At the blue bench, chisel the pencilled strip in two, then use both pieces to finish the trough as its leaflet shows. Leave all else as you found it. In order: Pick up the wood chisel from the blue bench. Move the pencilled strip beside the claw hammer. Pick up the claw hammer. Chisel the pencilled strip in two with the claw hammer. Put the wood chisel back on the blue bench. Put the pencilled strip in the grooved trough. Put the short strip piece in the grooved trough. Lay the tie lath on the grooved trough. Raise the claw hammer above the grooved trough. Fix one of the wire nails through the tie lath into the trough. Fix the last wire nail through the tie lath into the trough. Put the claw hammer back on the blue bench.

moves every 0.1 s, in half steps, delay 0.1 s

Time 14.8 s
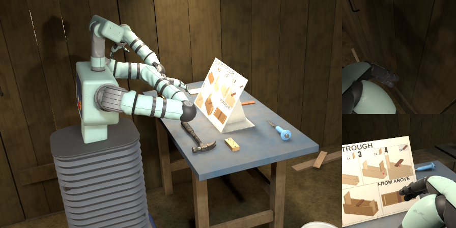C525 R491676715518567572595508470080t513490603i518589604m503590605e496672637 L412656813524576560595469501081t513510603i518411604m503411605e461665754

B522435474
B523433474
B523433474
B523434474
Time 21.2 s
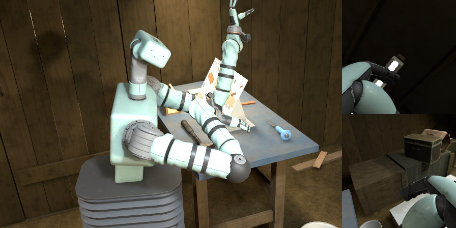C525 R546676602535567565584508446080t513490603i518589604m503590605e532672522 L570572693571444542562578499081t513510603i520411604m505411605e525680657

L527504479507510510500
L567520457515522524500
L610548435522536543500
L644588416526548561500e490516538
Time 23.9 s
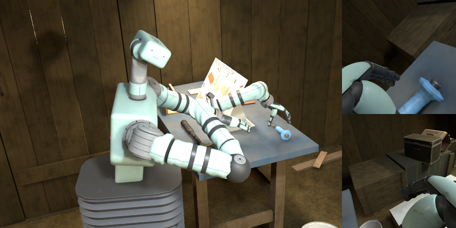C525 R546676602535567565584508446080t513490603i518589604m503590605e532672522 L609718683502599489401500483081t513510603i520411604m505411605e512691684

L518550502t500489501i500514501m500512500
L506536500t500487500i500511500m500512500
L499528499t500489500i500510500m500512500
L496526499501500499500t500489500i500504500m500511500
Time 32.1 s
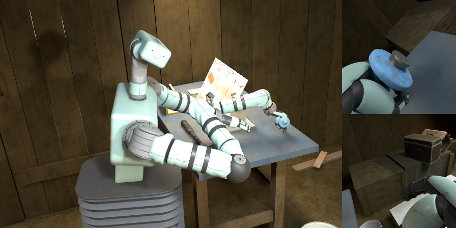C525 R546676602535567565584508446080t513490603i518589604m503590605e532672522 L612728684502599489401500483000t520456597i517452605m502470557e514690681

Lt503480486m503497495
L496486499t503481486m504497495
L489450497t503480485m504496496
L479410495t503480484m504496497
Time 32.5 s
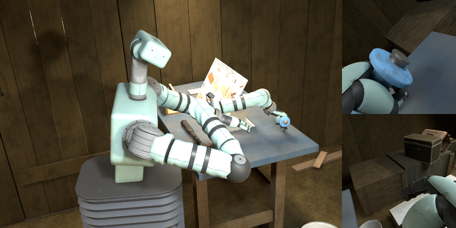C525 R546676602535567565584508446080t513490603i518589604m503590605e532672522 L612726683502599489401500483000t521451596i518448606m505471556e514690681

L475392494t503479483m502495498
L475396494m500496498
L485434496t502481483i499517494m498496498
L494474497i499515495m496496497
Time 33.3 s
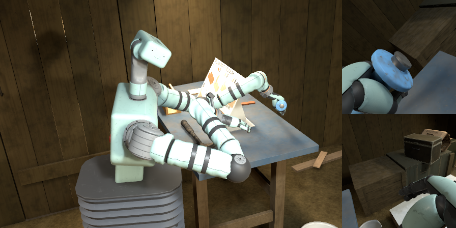C525 R546676602535567565584508446080t513490603i518589604m503590605e532672522 L607705683502599489401500483000t521447594i518445606m502469557e514688684

Lt497527510m504498494
Lt496528507i499517493m504497495
Lt496529503i499514492m504496496
Lt497524500i499513491m504495498
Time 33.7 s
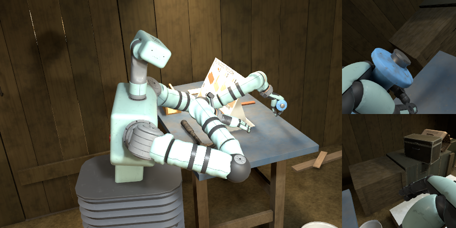C525 R546676602535567565584508446080t513490603i518589604m503590605e532672522 L607705683502599489401500483000t517476605i517462600m505471555e514688684

Lt498515499i497513489m502495499
Li496512488m500494500
Li497510489m497494501
Li498507491m496494501
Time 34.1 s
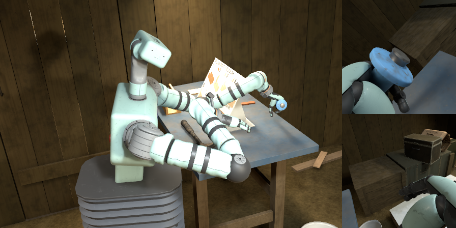C525 R546676602535567565584508446080t513490603i518589604m503590605e532672522 L607705683502599489401500483010t515495604i515474589m507470557e514688684

Lm496494500
hold
hold
Lt491497500i502496500m503498495
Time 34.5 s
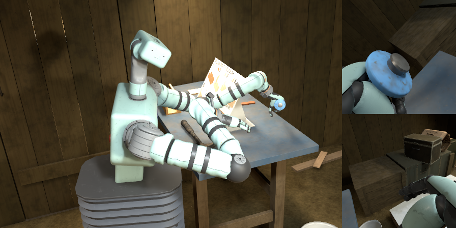C525 R546676602535567565584508446080t513490603i518589604m503590605e532672522 L607705683502599489401500483010t514495604i514478584m501468560e514688684

Lt490496499i502496499m504499492
hold
hold
Lm501497496
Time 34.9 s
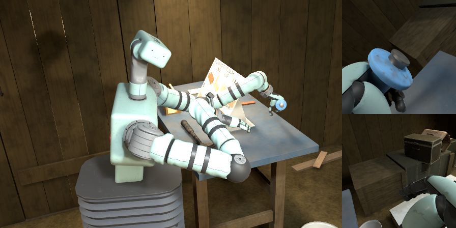C525 R546676602535567565584508446080t513490603i518589604m503590605e532672522 L607705683502599489401500483007t505492603i516474583m505471556e514688684

Li501499499
Li501498499m500496497
hold
hold
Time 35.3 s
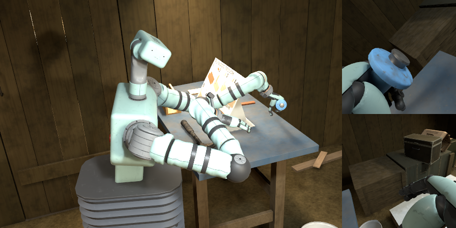C525 R546676602535567565584508446080t513490603i518589604m503590605e532672522 L607705683502599489401500483007t504491603i517473582m505471557e514688684

Lt495500500i499502494m500496497
Lt498487500i499503492
Lt501475500
Lt505471496
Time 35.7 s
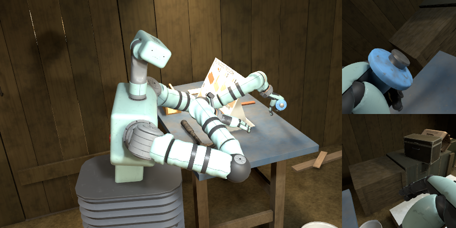C525 R546676602535567565584508446080t513490603i518589604m503590605e532672522 L607705683502599489401500483001t502485603i516474576m504470557e514688684

Lt508469491m501496496
Lt510470485
Lt511473483
Lt511475481m501497495
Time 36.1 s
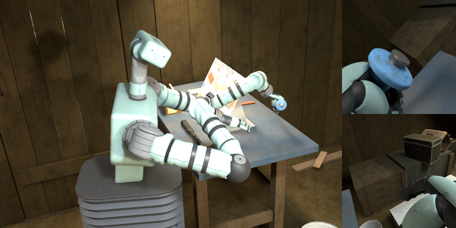C525 R546676602535567565584508446080t513490603i518589604m503590605e532672522 L607705683502599489401500483000t507456597i516474575m505469558e514688684

Lt510477481m501498493
Lt510478481m501499492
Lm501499491
hold
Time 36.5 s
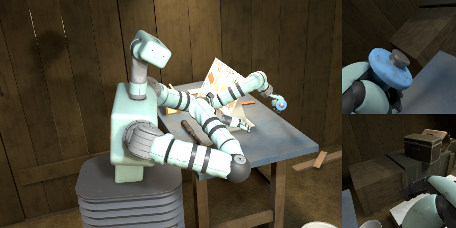C525 R546676602535567565584508446080t513490603i518589604m503590605e532672522 L607705683502599489401500483000t509451592i516473575m505468557e514688684

hold
R503492497503504497500
R517478495513510490500
R533460491524520479500
R546440481536530468500
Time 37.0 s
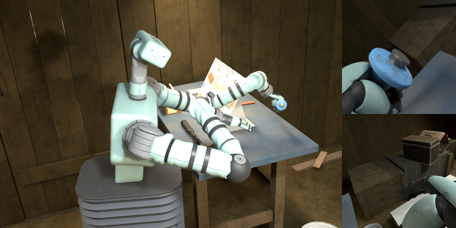C525 R548674602540563567582507444080t513490603i518589604m503590605e532672521 L607705683502599489401500483000t509451591i516473576m505468557e514688684

R554418470549536458500
R557398456560540447500e493508484
R549380438567542435500e493504482
R528366423575540422500e493506482
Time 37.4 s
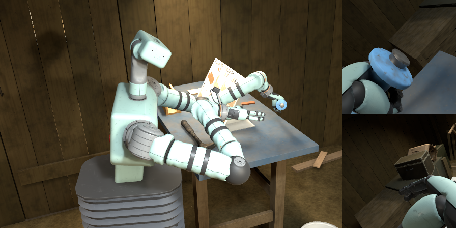C525 R561656595571522567568507427080t513490603i518589604m503590605e531672519 L607705683502599489401500483000t509451591i516473576m505468557e514688684

R499362409578536411500e493508482
R467366403575530402500e493506482
R434378406567520394500
R405400414557512386500
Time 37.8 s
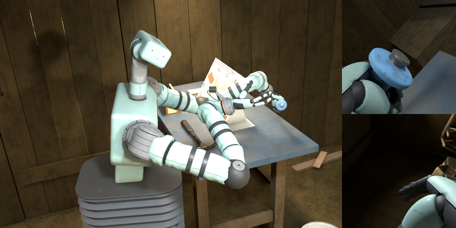C525 R562624576573442537553513416080t513490603i518589604m503590605e530673515 L607705683502599489401500483000t509451591i516473576m505468557e514688684

R385426428546506386500
R376454444531502389500
R379480461519500396500
R389500477507498407500e495502486
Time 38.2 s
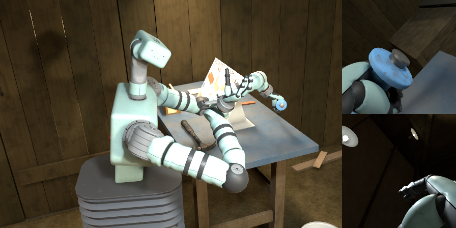C525 R536606559503400507554496416080t513490603i518589604m503590605e528673510 L607705683502599489401500483000t509451591i516473576m505468557e514688684

R404514490500498419500e495504489
R422520497497500433500e494502491
R443518502494500450500e496500493
R465512501495500469500
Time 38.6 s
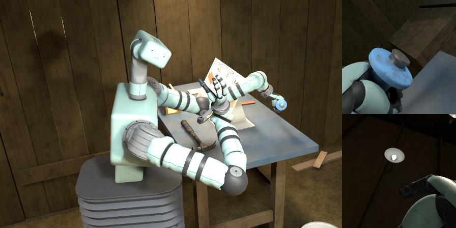C525 R514609557447416506544466417080t513490603i518589604m503590605e527673507 L607705683502599489401500483000t509451591i516473576m505468557e514688684

R483506500499500484500
R493500498500500494500
hold
hold
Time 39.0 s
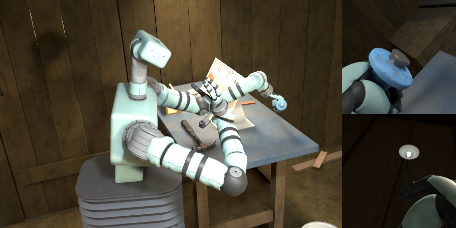C525 R509611557435425508538458418080t513490603i518589604m503590605e527673506 L607705683502599489401500483000t509451591i516473576m505468557e514688684

hold
hold
R496496499
R494494497
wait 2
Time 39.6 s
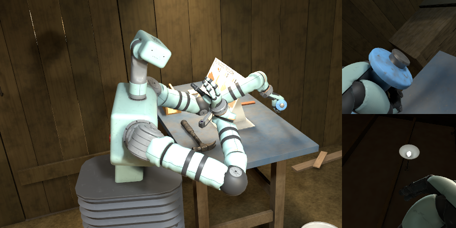C525 R509611557435425508538458418080t513490603i518589604m503590605e527673506 L607705683502599489401500483000t509451591i516473576m505468557e514688684

hold
R496498499499500499500
R489502497497500491500
R476510498495500477500e497504494
R462520501491502462500e494504491
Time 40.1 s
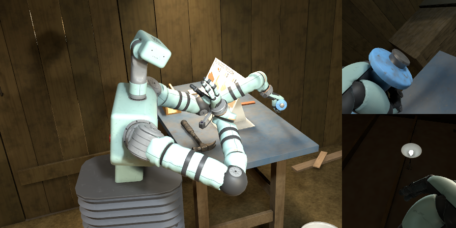C525 R507612557431428509536455419080t513490603i518589604m503590605e526672505 L607705683502599489401500483000t509451591i516473576m505468557e514688684

R450532506482502447500e493502487
R445548512473504435500e490500481
R445568520462510423500e489498477
R453586532447516417500e488498476
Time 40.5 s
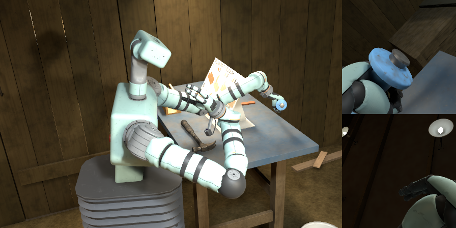C525 R496622560408465521510431428080t513490603i518589604m503590605e525673503 L607705683502599489401500483000t509451591i516473576m505468557e514688684

R473604541435526416500e485498473
R499618548423538415500e483496471
R532628550412552421500e483494471
R564630543409566429500e482490467
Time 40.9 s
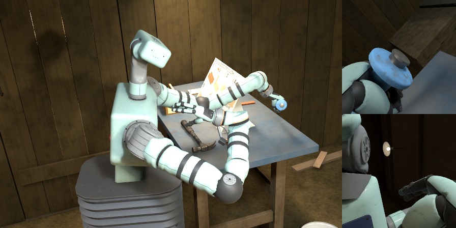C525 R493649570417539539450417476080t513490603i518589604m503590605e522672497 L607705683502599489401500483000t509451591i516473576m505468557e514688684

R597624531409580438500e482488467
R626612515415592446500e481488469
R646594495424602454500e479488470
R655572473437606458500e479488473
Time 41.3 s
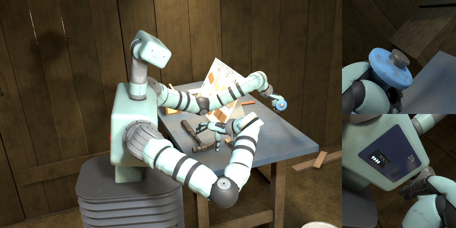C525 R518678575468590529435456562080t513490603i518589604m503590605e517671490 L607705683502599489401500483000t509451591i516473576m505468557e514688684

R655550456450604462500e479488473
R647530444464598466500e483488477
R632514436474590467500e483490480
R613500432482578470500e486492483
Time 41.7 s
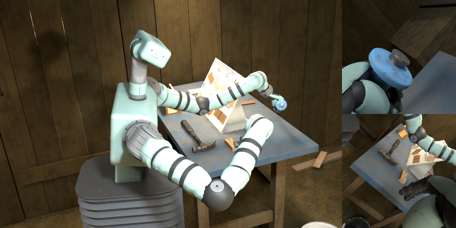C525 R552689564505600505494495600080t513490603i518589604m503590605e513668484 L607705683502599489401500483000t509451591i516473576m505468557e514688684

R591490439488562473500e489492486
R566486450493548476500e492496491
R543486464496532482500
R522490479497516489500
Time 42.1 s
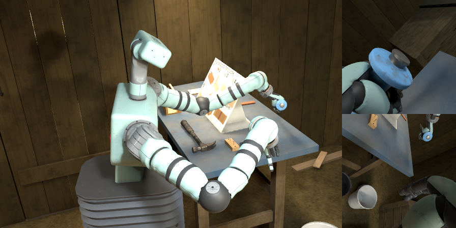C525 R571687551521597491536500593080t513490603i518589604m503590605e510667481 L607705683502599489401500483000t509451591i516473576m505468557e514688684

R506494494499506496500
R500496500
hold
hold
hold
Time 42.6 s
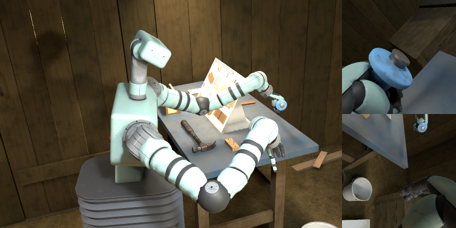C525 R573687550523597489541500591080t513490603i518589604m503590605e509666480 L607705683502599489401500483000t509451591i516473576m505468557e514688684

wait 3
L499494499
L503484483496496496500
R496496501 L515462449486490488500e512494483
L525432408473482478500e517494472
L525402367458478465500e515506461
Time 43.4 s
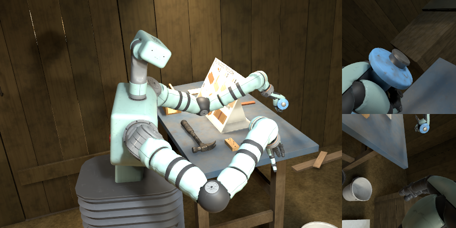C525 R573687550523597489541500591080t513490603i518589604m503590605e509666480 L609701677506599484402503479000t509451591i516473576m505468557e515687683

L514378333446476450500e506522452
L490358315436478437500e495536446
R497496500 L455342304429488427500e488542442
L417330302426500421500e487540440
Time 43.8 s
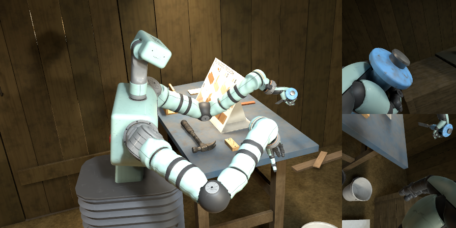C525 R573687550523597490541500591080t513490603i518589604m503590605e509666480 L613676642543577454413524457000t509451591i516473576m505468557e516692673

L377322310429516427500e492526440
L350336339437530441500e501510452
L359372389453534460500e506496475
L399418436472528477500e509490492
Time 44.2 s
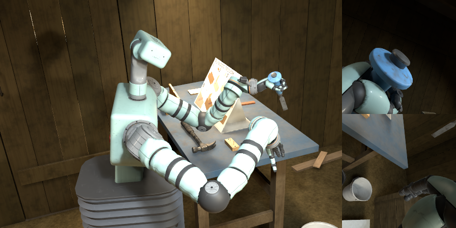C525 R573687550523597490541500591080t513490603i518589604m503590605e510666480 L589637601562515423425539447000t509451591i516473576m505468557e515697660

L448460475487516490500e506492500
L483486497
hold
L499496501501502499500
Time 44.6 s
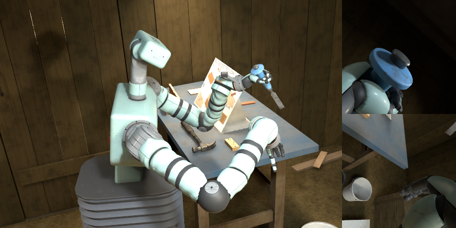C525 R573687550523597490541500591080t513490603i518589604m503590605e510666480 L575626592553499415422540451000t509451591i516473576m505468557e516696658

hold
B499502502
B498509508
B496520518
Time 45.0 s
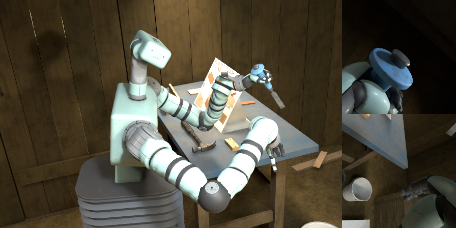C525 R573687550523597490540500591080t513490603i518589604m503590605e510666481 L575626592552499415422541452000t509451591i516473576m505468557e516696659

B493530527
B490539535
B487547542
B485554548
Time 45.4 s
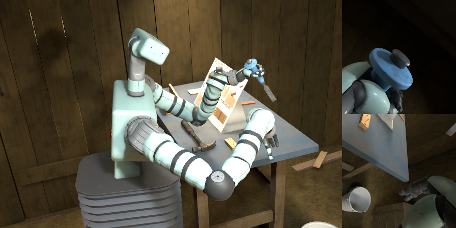C525 R573687573524597492533500594080t513490603i518589604m503590605e515666499 L572626615559499419426541446000t509451591i516473576m505468557e507696678

B484559553
B482562557
B482564558
B482563557
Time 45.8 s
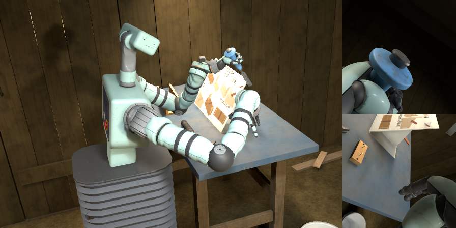C525 R565687619525597495518500598080t513490603i518589604m503590605e520666537 L557626661571499429436541435000t509451591i516473576m505468557e484696712

B482561556
B484558553
B486553548
B487547542
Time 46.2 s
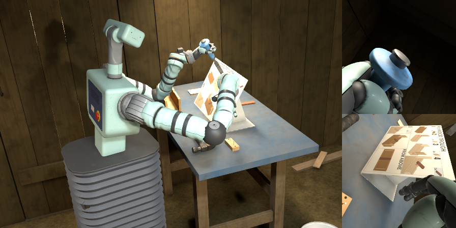C525 R549687667526597500501500600080t513490603i518589604m503590605e519666577 L534626707582499442448541425000t509451591i516473576m505468557e454696744

B490538534
B493529526
B495519517
B498509508
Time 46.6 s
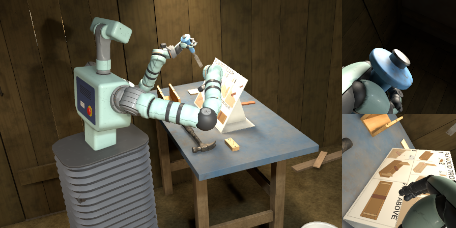C525 R534686696526597502490500599080t513490603i518589604m503590605e514666603 L515626734587498452456541420000t509451591i516473576m505468557e432696761

B503506506
B510511512
B518520522
B525529531
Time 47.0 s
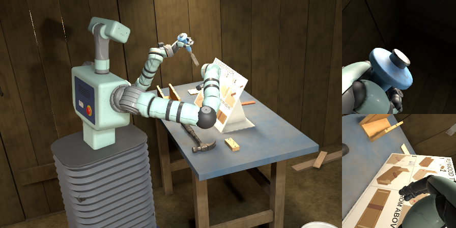C525 R533687702525597504487499599080t513490603i518589604m503590605e515666612 L513625739589499454459541419000t509451591i516473576m505468557e427696767

B531537539
B536543545
B539547549
B540549551
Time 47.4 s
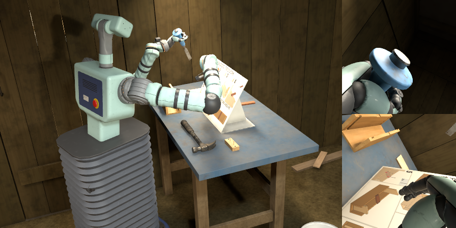C525 R530687740525597506475500597080t513490603i518589604m503590605e523666647 L505626775594499465469541414000t509451591i516473576m505468557e417696791

B539548551
B536545548
B533540543
B528533535
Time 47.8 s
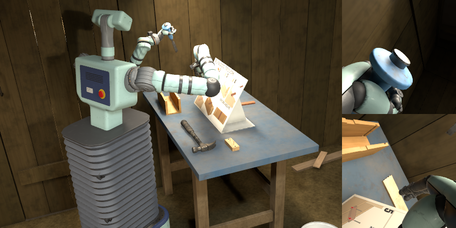C525 R520687787524597510461500592080t513490603i518589604m503590605e527666692 L490626818598499480482541410000t509451591i516473576m505468557e401696819

B521525527
B514516517
B506507507
hold
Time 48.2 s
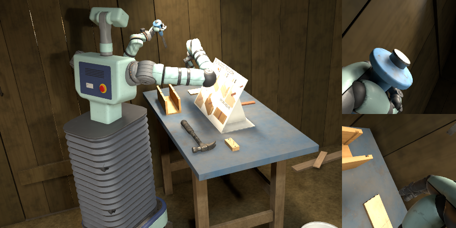C525 R510687812523597511453501588080t513490603i518589604m503590605e526666718 L478626841599498488490540409000t509451591i516473576m505468557e390696834

hold
hold
hold
L496500507
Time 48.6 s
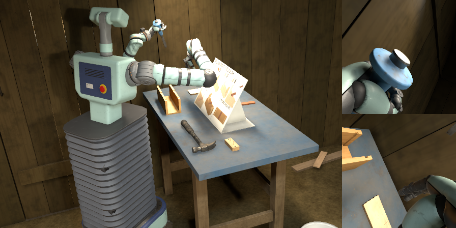C525 R511687811523597512453500588080t513490603i518589604m503590605e526666719 L478625839599499488490541409000t509451591i516473576m505468557e390696834

hold
hold
hold
R502518537500510500500
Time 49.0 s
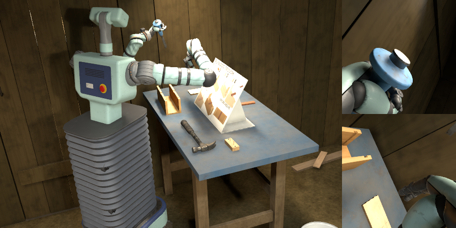C525 R511687812523597512453500588080t513490603i518589604m503590605e526666719 L478626840599499488490541409000t509451591i516473576m505468557e390696834

R507540579500520500500
R507548596500522500500
R506548595501522499500
R507552585503522497500 L496496499
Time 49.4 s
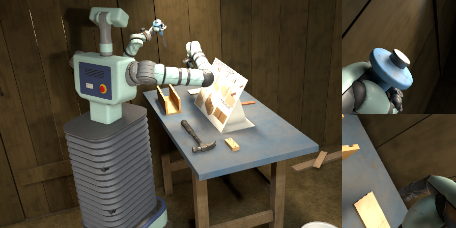C525 R513694826523597509463500593080t513490603i518589604m503590605e523670731 L478626840599499488490541409000t509451591i516473576m505468557e390696834

R509558575503522497500
R510568557503514497500
R511582540
R514594528
